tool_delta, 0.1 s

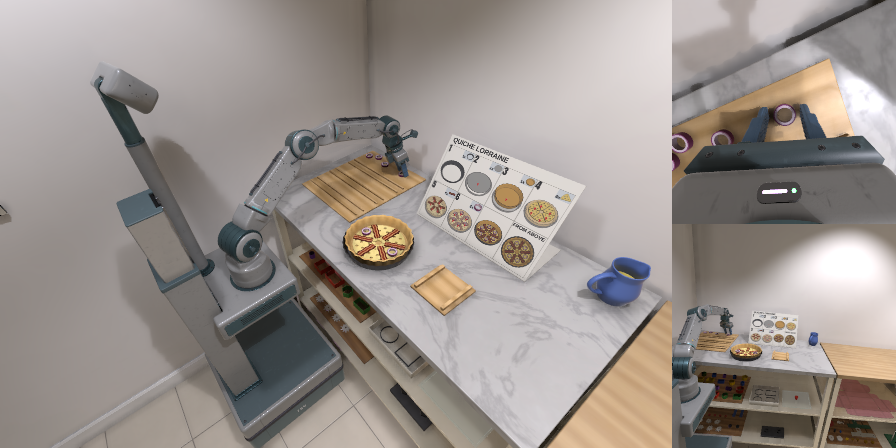R 202 792 1221, 28 96 9, 30 0 -95, 45. Base. Camera 820, -7 65 75, 99 10 0

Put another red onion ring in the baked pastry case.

R500500504500500500500 B500500500
